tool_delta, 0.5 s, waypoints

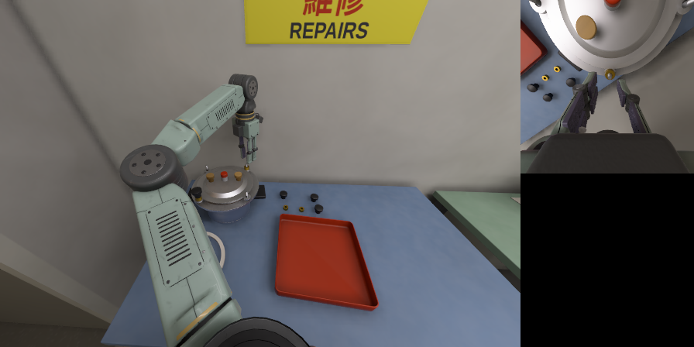R -51 361 581, 0 100 0, -76 0 65, 33. Base. Camera 562, 0 61 79, 100 0 0

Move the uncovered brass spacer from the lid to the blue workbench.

R502505546500500503500 B500500500
